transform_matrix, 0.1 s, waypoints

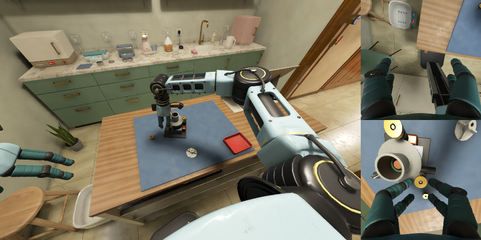R 532 -170 117, 0 0 -100, -90 43 0, 28, tips 19 -22 131, 19 22 131, -19 22 131, -19 -22 131. L 352 213 295, 0 0 -100, 0 -100 0, 112, tips 19 66 131, 19 -66 131, -19 -66 131, -19 66 131. Base. Head -28 47. Camera 125 -37 585, 60 -33 -73, -47 -88 0
right matrix: -0.427 -0.904 0.003 0.532 -0.904 0.427 0.002 -0.170 -0.003 -0.002 -1.000 0.117; gripper: 0.028; thumb: 0.019 -0.022 0.131; index: 0.019 0.022 0.131; middle: -0.019 0.022 0.131; ring: -0.019 -0.022 0.131
left matrix: 1.000 0.001 -0.002 0.352 0.001 -1.000 0.000 0.213 -0.002 0.000 -1.000 0.295; gripper: 0.112; thumb: 0.019 0.066 0.131; index: 0.019 -0.066 0.131; middle: -0.019 -0.066 0.131; ring: -0.019 0.066 0.131
base: 0.000 0.000 0.000
head: -0.494 0.812

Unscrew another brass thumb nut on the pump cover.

right matrix: -0.435 -0.900 0.004 0.532 -0.900 0.435 0.002 -0.170 -0.003 -0.003 -1.000 0.117; index: 0.019 0.023 0.131
left matrix: 1.000 0.001 -0.001 0.352 0.001 -1.000 0.000 0.213 -0.001 0.000 -1.000 0.296
head: -0.491 0.812
